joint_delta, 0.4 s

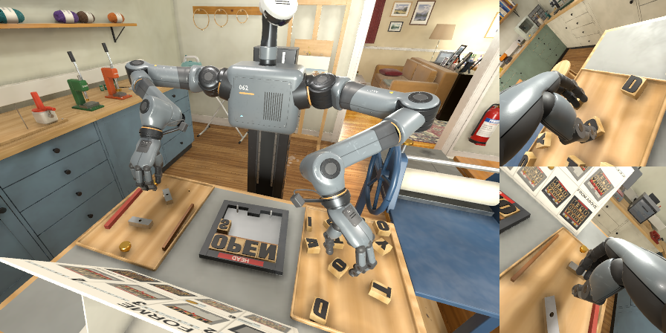R joints 37 93 -47 139 50 -59 66, 505 -232 112, -1 0 -100, 100 9 -1, 18, tips 17 29 124, 25 64 124, 6 64 124, -13 40 67. L joints 64 78 -77 118 49 -89 118, 574 325 75, 1 2 -100, -53 -85 -2, 47, tips 16 -15 124, 26 -79 125, 6 -79 125, -13 -40 66. Torso joints 648. Base. Camera 945 201 538, -80 -23 -55, -29 96 2

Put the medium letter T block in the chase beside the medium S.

R500500500500500500500499t500500500i500500500m500500500r500499500 L477513523386547506505499t500501500i500500500m500500500r500500500 B500500500
